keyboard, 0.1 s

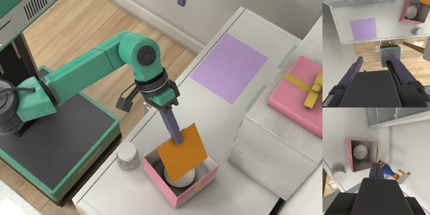R 50 952 423, 36 82 -45, 50 -58 -64, 0. L 85 798 724, 0 100 0, -61 0 -80, 80. Camera 1150, 1 89 46, 100 -1 0

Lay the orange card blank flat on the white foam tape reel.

R> d2 f11 s1
